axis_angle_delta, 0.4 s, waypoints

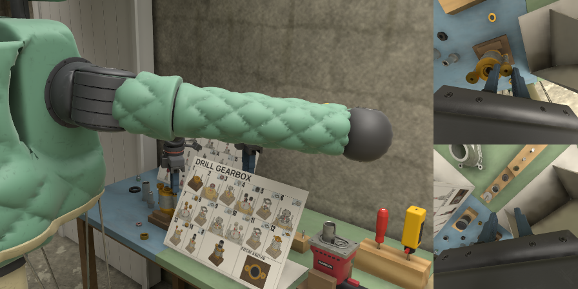R 621 -284 228, -1 0 -100, -61 -80 0, 34. L 518 -60 146, 0 0 -100, -62 -79 0, 24. Base. Camera -545 -955 762, 78 53 -32, 57 -82 1

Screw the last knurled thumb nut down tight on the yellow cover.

right position: 0.0 0.0 0.0
left position: 0.0 0.0 -0.4; rotation: -0.97 0.19 0.18 0.1; gripper: 0.1
